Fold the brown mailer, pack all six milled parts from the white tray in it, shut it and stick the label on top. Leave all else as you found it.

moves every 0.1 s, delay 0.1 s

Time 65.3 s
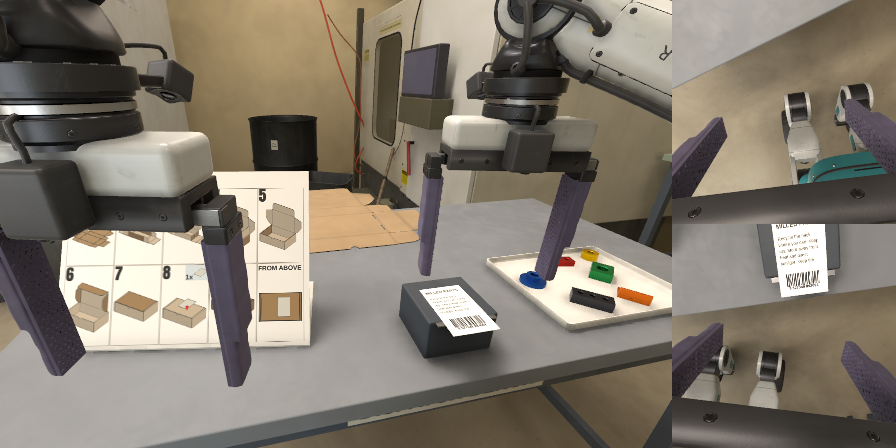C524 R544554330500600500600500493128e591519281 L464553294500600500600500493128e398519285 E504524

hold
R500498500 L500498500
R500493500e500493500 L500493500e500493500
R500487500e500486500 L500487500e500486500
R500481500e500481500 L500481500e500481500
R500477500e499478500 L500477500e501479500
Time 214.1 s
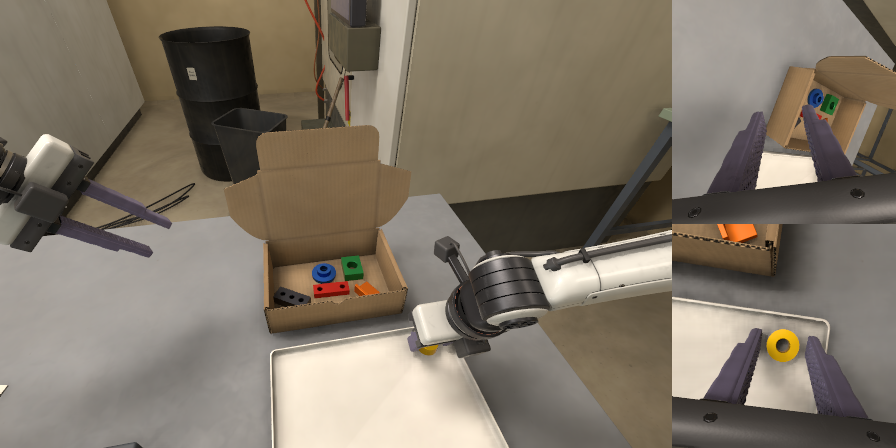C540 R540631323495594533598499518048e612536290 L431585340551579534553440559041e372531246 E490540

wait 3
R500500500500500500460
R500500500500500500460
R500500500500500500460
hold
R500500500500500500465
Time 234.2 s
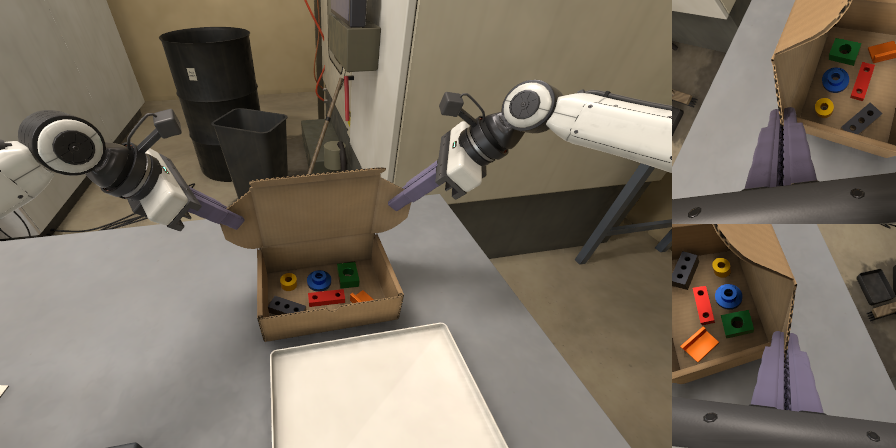C540 R527593372445578529534489593002e609537293 L456592358542578547565510424002e388555266 E490540

R482501491496528502500e495483502 L495500495496471496500
R481501492496527501500 L494500496496472497500
R481501492496527501500e482489512 L494500496496472497500
R478501493495530501500e474503519 L495500497496470497500
R476501494495534501500e464512525 L495500498496467497500
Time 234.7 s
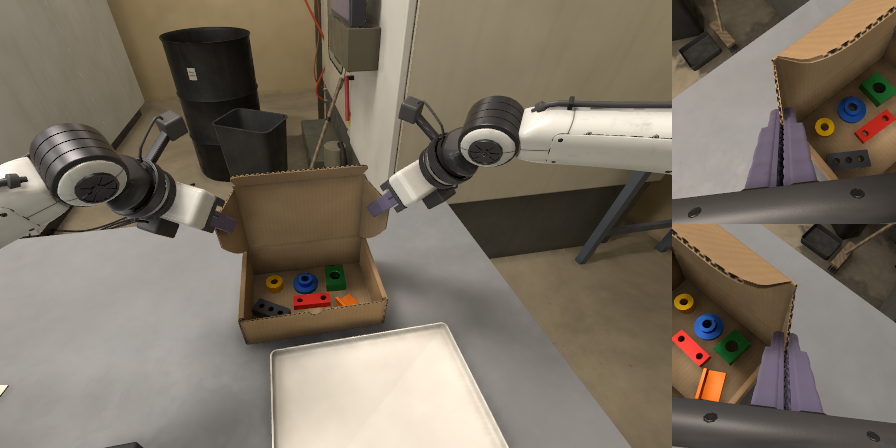C540 R517592367464578551578496562002e606528294 L453592355517578560595503470002e387556264 E490540

R474501495496535501500e453507527 L495500500496466498500
R474501496496533500500 L495500501496467498500
R477501497496529500500 L495500501496471498500
R484501498497520500500 L497500501497480498500
R491501498498511500500 L498500500498489499500
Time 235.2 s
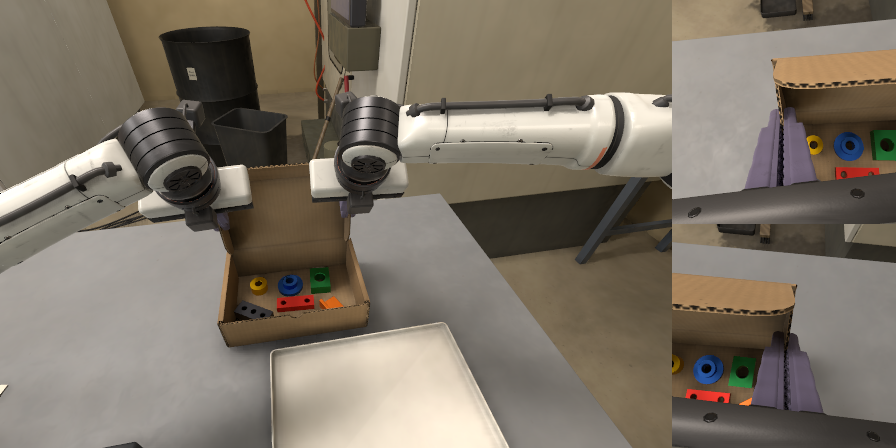C540 R505591365497581558600500506002e581529306 L450591355483581556596500528002e400555275 E490540

R496502499499504500500
L500501500
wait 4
L500502501
hold
hold
R499502500499500500540 L500502501499499499540
R499502500499500500540 L500502501499499499540
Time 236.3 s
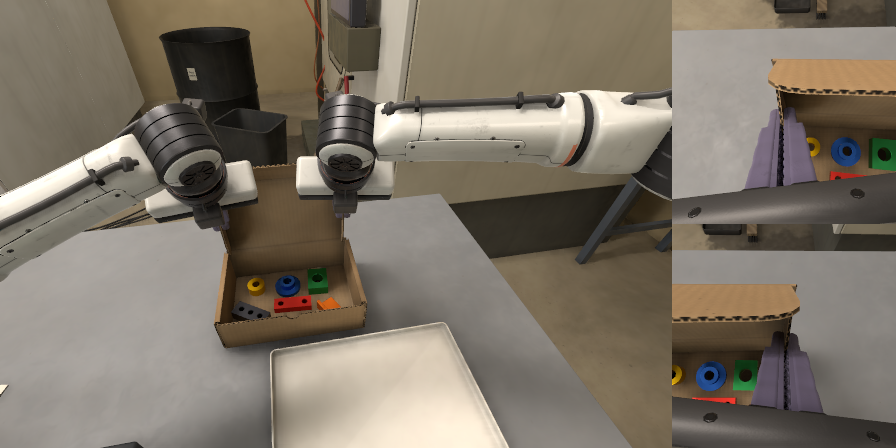C540 R503591365500582558600500500002e576529308 L450591355481582554594500534002e403555277 E490540

R499502500500500500540 L500502501499500500540
R499502499500500500540 L500502501499500500540
R500501500499500500540 L500500500500500499534
R500499500499500500526
L500500500500500500500
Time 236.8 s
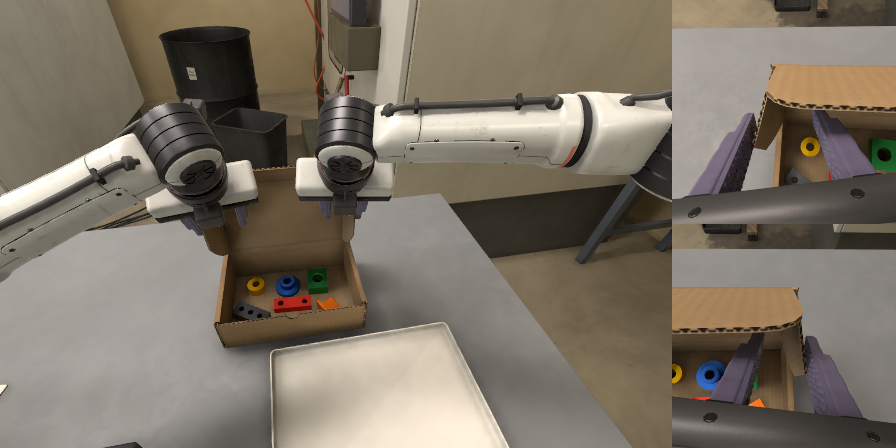C540 R503592364500582557600500499046e575530308 L450591355481582554594499534060e403555277 E490540

hold
R501495496500498500500 L500495496500502500500
R505482485500495500500 L499481484500506500500
R511470477500494502500e525484491 L497469475501507498500
R516466478500498507500e534485487 L492466476502502492500
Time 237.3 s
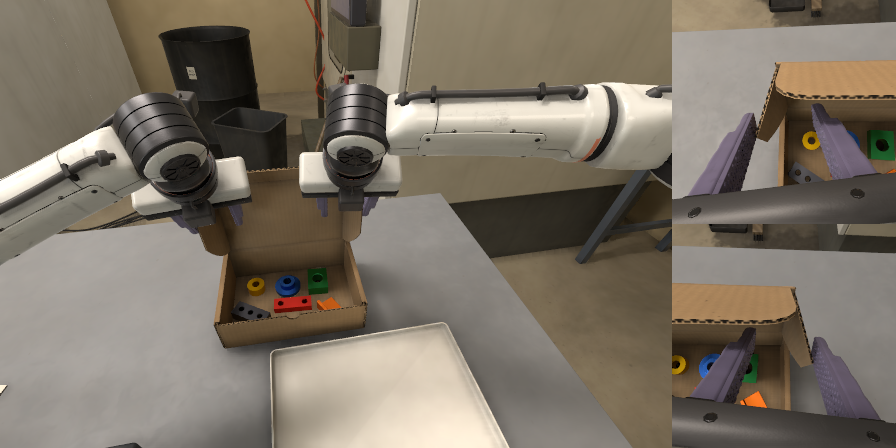C540 R505586360497582557600500504060e578528306 L450586351484582555596499529060e401554276 E490540

R519471490498507515500 L484472486503494485500
R523483511495519525500 L475483504504481475500
R525492526493528532500 L469492517503472467500e480512479
R525496531491532534500 L467495521502469464500
R522496530489532534500 L469497521501469464500
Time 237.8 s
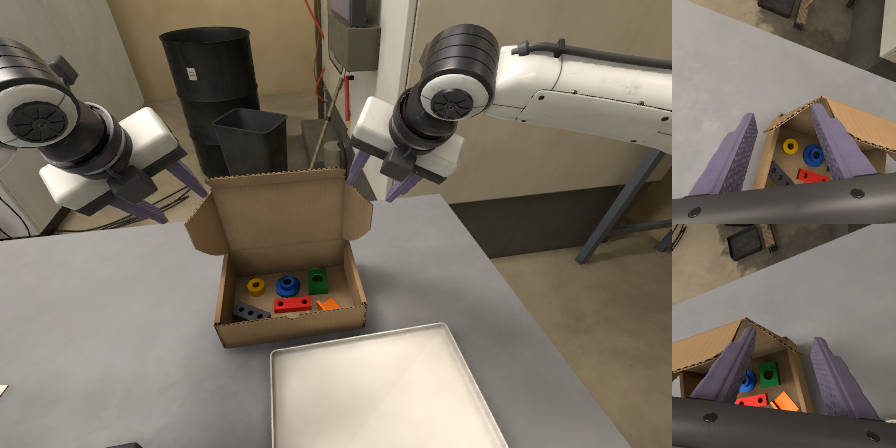C540 R516576363480581556588540474060e598529299 L438575350502581559574459553060e389555266 E490540

R516501527488531534500e518517490 L475502520500469464500
R510508525487530534500e512516493 L483508520498470464500
R503515522485529534500e509519495 L491515520497471464500
R494520518485526532500e503520498 L500520519496475466500
R485522513489517526500 L511522517498483472500
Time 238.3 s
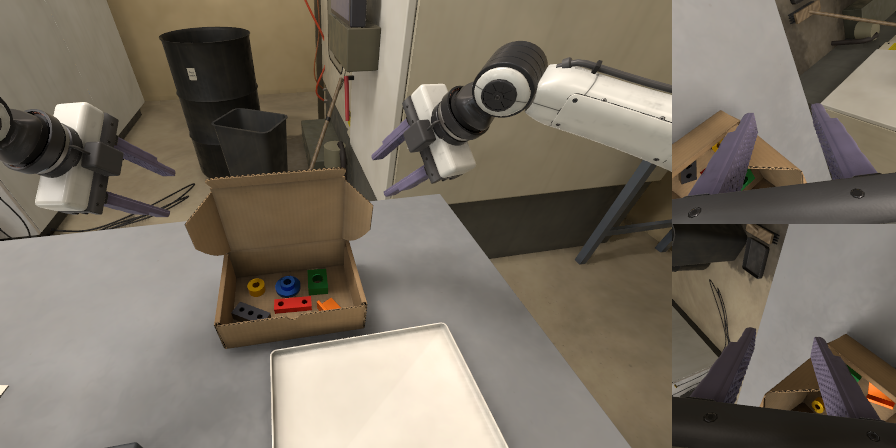C540 R522580377460575552522563426060e606538295 L428580361522575563496437577060e386565260 E490540

R481519504494508518500 L517518510500492481500
R486509492498501510500 L516509497501499490500
R490502482501495504500 L515502487502505497500
R491500480502490502500 L515500484503510499500
R489503481502485502500 L517502485502515499500
